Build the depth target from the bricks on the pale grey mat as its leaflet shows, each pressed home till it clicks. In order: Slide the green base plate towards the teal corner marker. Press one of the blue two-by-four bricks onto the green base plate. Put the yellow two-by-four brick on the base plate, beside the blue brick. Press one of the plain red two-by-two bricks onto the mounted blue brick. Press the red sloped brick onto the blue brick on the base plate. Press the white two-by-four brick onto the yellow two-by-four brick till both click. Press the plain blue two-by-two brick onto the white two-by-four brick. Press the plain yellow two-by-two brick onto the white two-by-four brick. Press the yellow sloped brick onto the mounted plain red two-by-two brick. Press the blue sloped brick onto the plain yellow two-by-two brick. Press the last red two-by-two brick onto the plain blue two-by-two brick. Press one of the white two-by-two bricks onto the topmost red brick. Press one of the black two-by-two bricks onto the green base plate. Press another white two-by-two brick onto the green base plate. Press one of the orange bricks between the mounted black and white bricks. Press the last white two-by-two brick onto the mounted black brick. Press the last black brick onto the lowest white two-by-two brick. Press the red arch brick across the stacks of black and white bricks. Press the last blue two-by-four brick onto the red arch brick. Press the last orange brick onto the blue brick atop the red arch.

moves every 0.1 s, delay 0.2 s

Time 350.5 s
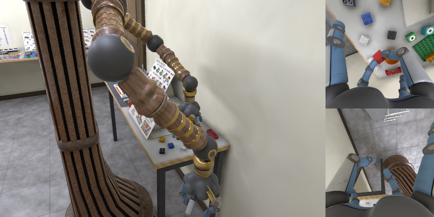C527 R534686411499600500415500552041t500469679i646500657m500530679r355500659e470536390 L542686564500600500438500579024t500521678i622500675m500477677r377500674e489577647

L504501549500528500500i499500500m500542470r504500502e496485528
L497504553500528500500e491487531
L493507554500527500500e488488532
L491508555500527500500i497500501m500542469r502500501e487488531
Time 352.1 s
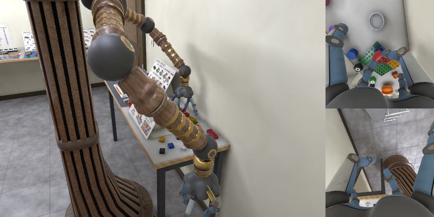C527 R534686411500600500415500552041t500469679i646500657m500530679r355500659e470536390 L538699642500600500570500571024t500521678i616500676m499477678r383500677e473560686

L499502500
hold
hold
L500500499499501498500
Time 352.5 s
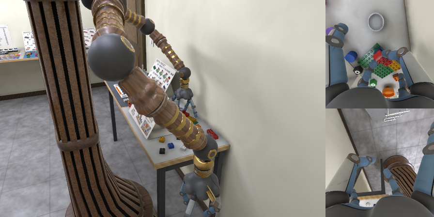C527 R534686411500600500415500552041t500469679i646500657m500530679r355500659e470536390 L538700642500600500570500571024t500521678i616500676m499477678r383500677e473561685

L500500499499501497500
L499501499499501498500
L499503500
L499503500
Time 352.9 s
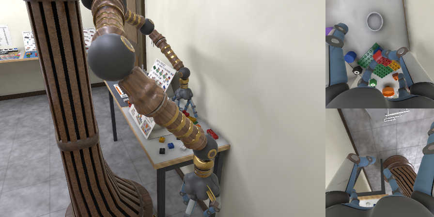C527 R534686411500600500415500552041t500469679i646500657m500530679r355500659e470536390 L538701641502600499571499570024t500521678i616500676m499477678r383500677e472561686

L499501500
hold
hold
L499501501500499500500
hold
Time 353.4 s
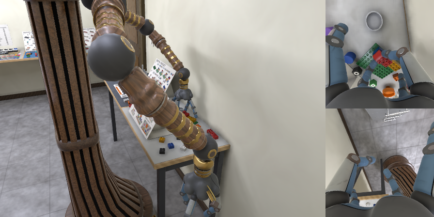C527 R534686411499600500415500552041t500469679i646500657m500530679r355500659e470536390 L539702641502600499572499570024t500521678i616500676m499477678r383500677e472562686

L499502500
L499503500
L499505500
L499507500
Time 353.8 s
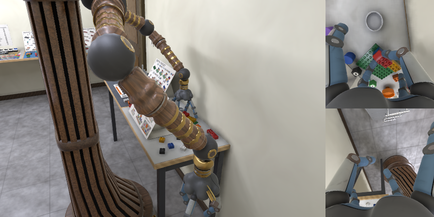C527 R534686411500600500415500552041t500469679i646500657m500530679r355500659e470536390 L539703641502600499571499571024t500521678i616500676m499477677r383500677e472563685

L498510500
L498510501
L498510501
hold
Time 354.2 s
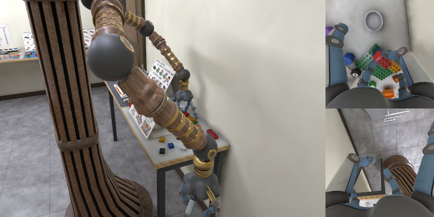C527 R534686411500600500415500552041t500469679i646500657m500530679r355500659e470536390 L539704641502600499571499571024t500520677i616500676m500477677r383500677e472564684

hold
L498507501
L498504501t500478486i499500501m500533479r501500500
L498502501t500492496i499500500m500512494
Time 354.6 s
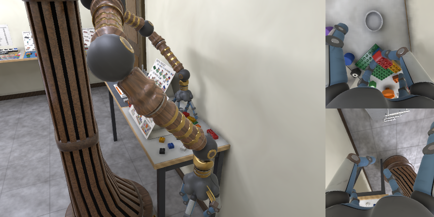C527 R534686411500600500415500552041t500469679i646500657m500530679r355500659e470536390 L539704641502600499571499571024t500520677i616500676m500477677r383500677e472564684

L498501501t500501500i500500499m500501500r499500500
Lt500501500i501500500m500499500r499500500
L498501500t500502500i501500500m500499500
Lt500502499m500499499
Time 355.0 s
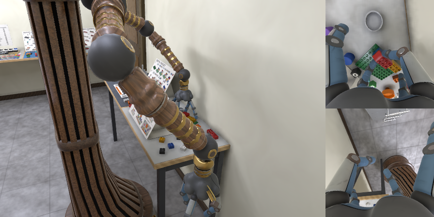C527 R534686411499600500415500552041t500469679i646500657m500530679r355500659e470536390 L539704641502600499571499571028t500523678i616500676m500475678r383500677e472564685

L498499500t500504499i501500499m500497499r498500499
L498491501e503492502
L497481503m500498500
L491475509500497500500t500502501i513500493m500499501r486500492
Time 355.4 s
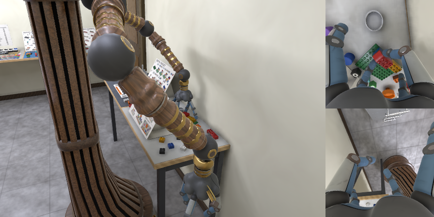C527 R534686411499600500415500552041t500469679i646500657m500530679r355500659e470536390 L539703641502600499571499570034t500526677i617500676m500473677r382500677e472563685

L482472517500494501500t500502502i516500491m500499502r483500490
L473468526501491501500t500503502i521500487r484500490
L468465531501489502500t500502501i513500491m500499501r486500490e474472531
L466464534501489502500i509500494r488500491e472470530
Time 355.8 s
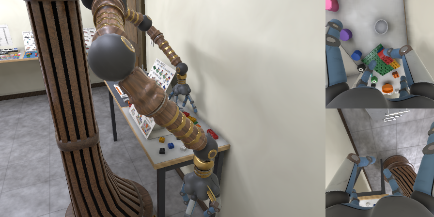C527 R534686411499600500415500552041t500469679i646500657m500530679r355500659e470536390 L532690648502600501565498576039t500529679i632500667m500471679r367500668e465553696

L466464534501489502500i506500496r491500492e467470529
L465464534500488503500i505500497e466470526
L466464533500488503500i504500497r497500497
L466464534500488503500
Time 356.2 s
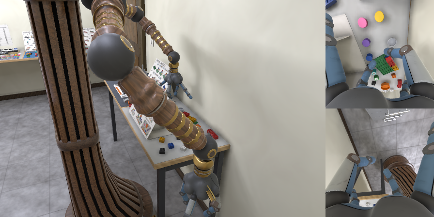C527 R534686411500600500415500552041t500469679i646500657m500530679r355500659e470536390 L517674663500600502550498587040t500530679i643500660m500470679r358500661e449540709

L465464534500489503500i501500499r495500496
L465464534501489503500i501500499r495500496e465467515
L465465532501488503500e466467512
L461466524500487503500i502500498r499500499e462469510
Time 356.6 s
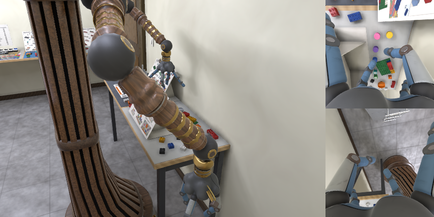C527 R534686411500600500415500552041t500469679i646500657m500530679r355500659e470536390 L502658678497600503534498594040t500530679i644500659m500470679r355500659e432525718

L455468514500486503500r499500499e459471508
Re501500500 L450471505500484503500e458474505
L447476499500483504500i503500497e457480503
L448493498499482504500e462491501
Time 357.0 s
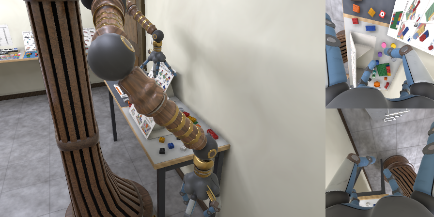C527 R534686411500600500415500552041t500469679i646500657m500530679r355500659e470536390 L483643684493600502512499599040t500530679i644500660m500470679r356500659e412512722

L450512498499480505500e467506500
L453528498499479506500
L455537499498478506500
L456539500498478505500
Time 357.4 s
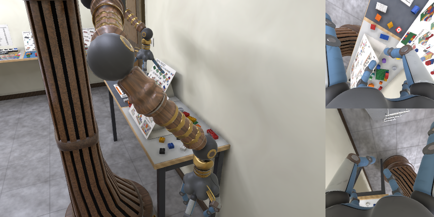C527 R534686411500600500415500552041t500469679i646500657m500530679r355500659e470536390 L458649683485599497478500598040t500530679i644500660m500470679r356500659e396514722

L456540499498478505500
L455539498498478505500
L456539498498478505500
L456539499497478504500e468526487
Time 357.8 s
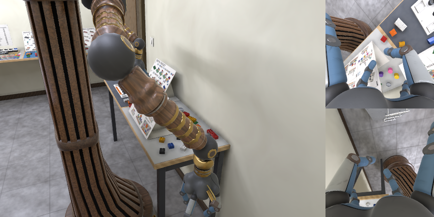C527 R534686411500600500415500552041t500469679i646500657m500530679r355500659e470536390 L439667682480597487446500584040t500530679i644500660m500470679r356500659e381528718

L457539499497479503500
L460536499497480503500
L464532499497482503500
L470526500497485502500
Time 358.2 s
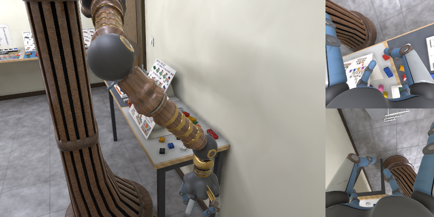C527 R534686411500600500415500552041t500469679i646500657m500530679r355500659e470536390 L423682681481595477424500565040t500530679i644500660m500470679r356500659e366539712

L476520500498489501500
L483514499499492501500e484510489
L489509499500495500500e487509490
L495504500500498500500e493504495
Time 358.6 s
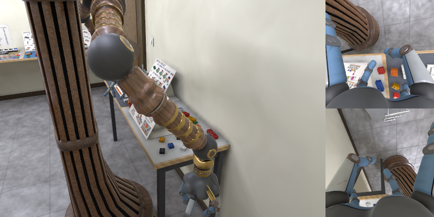C527 R534686411500600500415500552041t500469679i646500657m500530679r355500659e470536390 L412692681483594470413500549040t500530679i644500660m500470679r356500659e357546706

hold
L499500500
L499500500
hold
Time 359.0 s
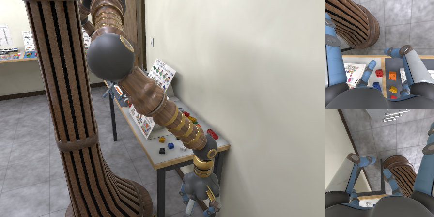C527 R534686411500600500415500552041t500469679i646500657m500530679r355500659e470536390 L411693681484594470412500548040t500530679i644500660m500470679r356500659e355547704

hold
L500507500
L501513500
L500513500e501514495
L500511500
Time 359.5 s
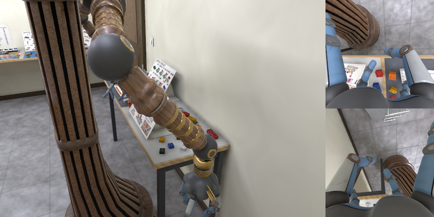C527 R534686411500600500415500552041t500469679i646500657m500530679r355500659e470536390 L411695681484594470412500548040t500530679i644500660m500470679r356500659e356550704

L499507500
L498504500
L496503500
L493502501r498501498e494502496
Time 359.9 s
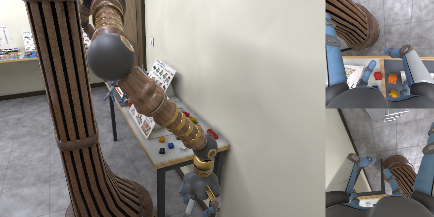C527 R534686411500600500415500552041t500469679i646500657m500530679r355500659e470536390 L411699681484594470412500548040t500530679i644500660m500470679r355500659e356553702

L488501503r498501498e489502493
L483500504r498501498e487501492
L481500504r501501500e487500492
L482501504e488501492
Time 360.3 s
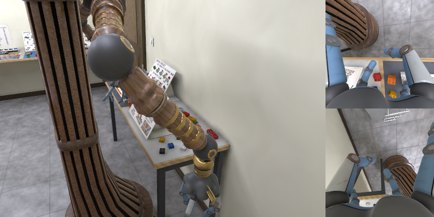C527 R534686411500600500415500552041t500469679i646500657m500530679r355500659e470536390 L408699682484594471412500548040t500530679i644500660m500470679r355499658e351553700

L486501503e491501494
L491501501r501501500e496501497
L495501500r501502500
Lr500502499
